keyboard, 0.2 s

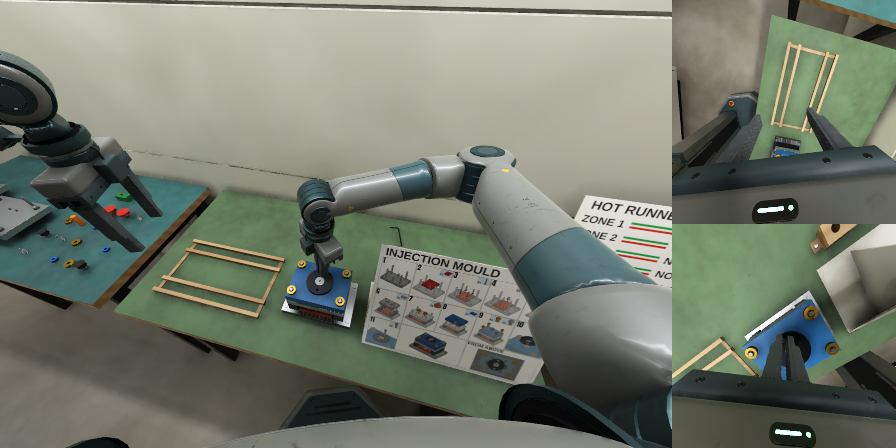R -37 557 328, 0 100 0, 54 0 -84, 8. L -396 350 305, 0 100 0, -14 0 99, 84. Base. Camera 1548, 0 74 67, 100 0 0

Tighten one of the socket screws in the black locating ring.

R> z15
